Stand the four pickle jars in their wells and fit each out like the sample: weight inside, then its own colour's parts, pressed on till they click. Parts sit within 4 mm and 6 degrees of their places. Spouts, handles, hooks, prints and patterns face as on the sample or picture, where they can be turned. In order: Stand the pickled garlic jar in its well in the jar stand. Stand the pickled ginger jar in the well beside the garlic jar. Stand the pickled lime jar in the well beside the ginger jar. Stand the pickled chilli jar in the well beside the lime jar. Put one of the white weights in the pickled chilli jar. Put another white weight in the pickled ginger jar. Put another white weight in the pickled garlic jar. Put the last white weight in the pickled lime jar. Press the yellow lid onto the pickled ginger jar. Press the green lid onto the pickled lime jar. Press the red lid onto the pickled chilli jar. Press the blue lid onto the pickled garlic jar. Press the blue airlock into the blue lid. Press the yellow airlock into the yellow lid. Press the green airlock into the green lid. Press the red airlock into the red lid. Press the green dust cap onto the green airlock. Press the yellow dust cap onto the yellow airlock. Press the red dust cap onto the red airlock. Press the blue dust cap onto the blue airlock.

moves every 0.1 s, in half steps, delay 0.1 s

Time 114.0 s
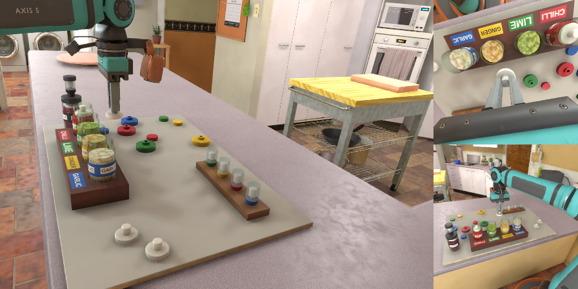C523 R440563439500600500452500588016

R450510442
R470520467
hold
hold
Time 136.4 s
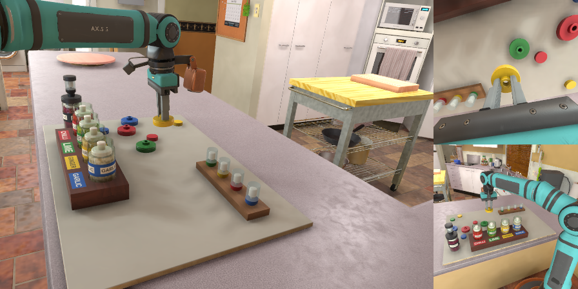C523 R467574464507600504452500588020

R402448405506500488500
R402450405506500488500
R401450406506500488500
R401452406505500489500
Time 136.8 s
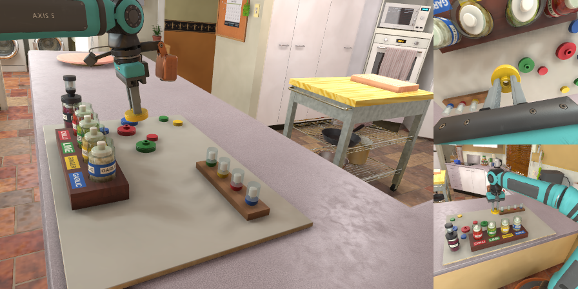C523 R451566449514599507452500588020

R402460407505500489500
R407472411506500491500
R424498426
R445518445502500496500
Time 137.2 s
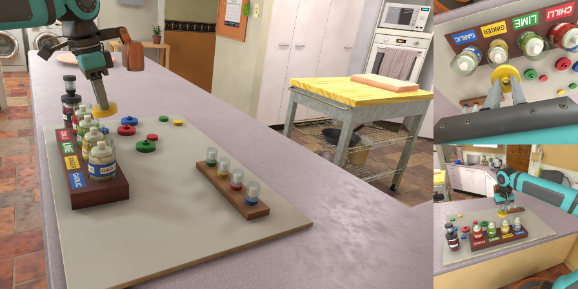C523 R435560434520597511452500588020

R470524470
R484516487
hold
hold
